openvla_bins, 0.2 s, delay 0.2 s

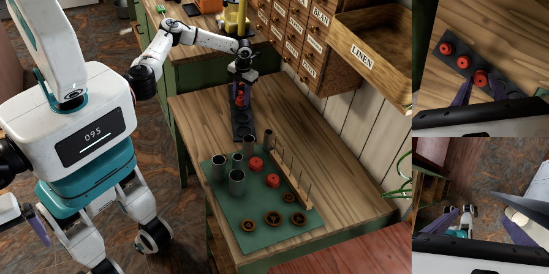R -411 256 780, 2 69 73, -84 40 -36, 128. L 157 -171 1631, 2 69 73, 75 47 -46, 46. Base. Camera 1128, -2 -69 -72

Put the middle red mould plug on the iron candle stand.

128 128 128 128 128 128 255 128 133 133 128 118 118 74 128 128 128
